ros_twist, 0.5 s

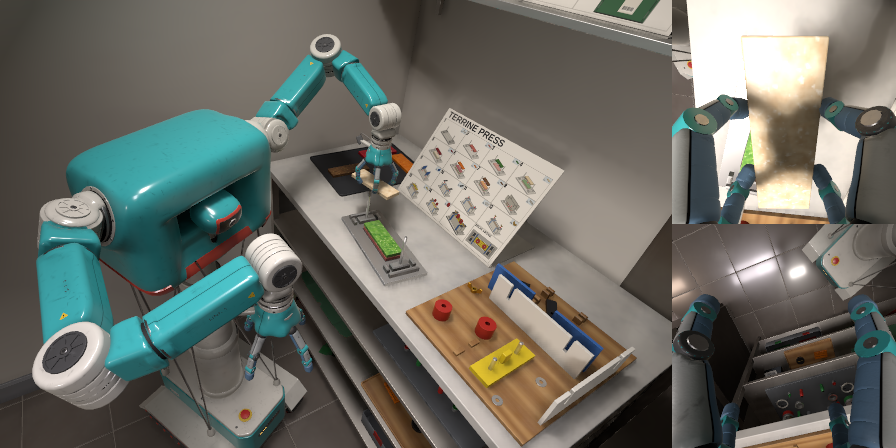R 454 -168 182, 0 0 -100, 0 100 0, 126, tips 0 -73 123, 72 0 123, 0 72 123, -72 0 123. L 300 466 166, -1 0 -100, -49 87 1, 76, tips 0 45 123, 44 0 123, 0 -44 123, -45 0 123. Base. Camera 763 -498 831, -41 67 -62, 82 56 6

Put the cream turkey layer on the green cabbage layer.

right_twist: {linear: {x: 0.000, y: 0.000, z: 0.000}, angular: {x: 0.00, y: 0.00, z: 0.00}}
right_gripper: {position: 0.126}
right_thumb: {thumb_x: 0.000, thumb_y: 0.000, thumb_z: 0.000}
right_index: {index_x: 0.000, index_y: 0.000, index_z: 0.000}
right_middle: {middle_x: 0.000, middle_y: 0.000, middle_z: 0.000}
right_ring: {ring_x: 0.000, ring_y: 0.000, ring_z: 0.000}
left_twist: {linear: {x: 0.116, y: -0.097, z: 0.001}, angular: {x: -0.01, y: -0.02, z: -0.47}}
left_gripper: {position: 0.062}
left_thumb: {thumb_x: 0.000, thumb_y: 0.000, thumb_z: 0.000}
left_index: {index_x: 0.000, index_y: 0.000, index_z: 0.000}
left_middle: {middle_x: 0.000, middle_y: 0.000, middle_z: 0.000}
left_ring: {ring_x: 0.000, ring_y: 0.000, ring_z: 0.000}
cmd_vel: {linear: {x: 0.000, y: 0.000}, angular: {z: 0.000}}
